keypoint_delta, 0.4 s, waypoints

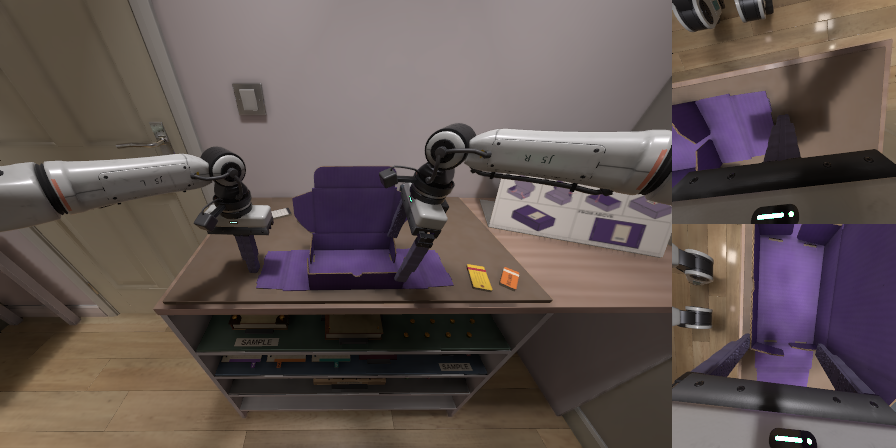R 143 361 386, -14 98 11, 6 -10 99, 121. L -204 412 391, 0 100 0, -100 0 3, 0. Base. Camera 436, 0 58 81, 100 0 0

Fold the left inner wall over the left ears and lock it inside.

R501511503501496495500507487 L513503501498500500498500500 B500500500
